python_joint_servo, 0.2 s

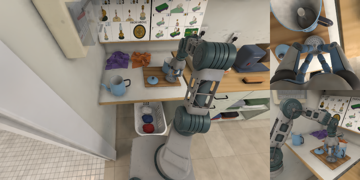R joints 23 -21 21 98 1 54 139, 640 -82 93, 12 -2 -99, -79 -61 -8, 27, tips 0 -21 157, 23 0 158, 0 25 158, -23 0 158. Torso joints 595. Base. Camera 14 169 678, 60 5 -80, 8 -100 0
arm.servo_j([0.394, -0.363, 0.367, 1.705, 0.021, 0.950, 2.433])
arm.gripper.move(0.027)
arm.move_thumb(0.000, -0.021, 0.157)
arm.move_index(0.023, 0.000, 0.158)
arm.move_middle(0.000, 0.025, 0.158)
arm.move_ring(-0.023, 0.000, 0.158)
torso.move(0.595)
base.move(0.000, 0.000, 0.000)

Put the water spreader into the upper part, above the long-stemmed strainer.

arm.servo_j([0.392, -0.359, 0.400, 1.734, 0.023, 0.890, 2.442])
arm.gripper.move(0.022)
arm.move_thumb(0.000, -0.019, 0.157)
arm.move_index(0.019, 0.000, 0.157)
arm.move_middle(0.000, 0.021, 0.157)
arm.move_ring(-0.020, 0.000, 0.156)
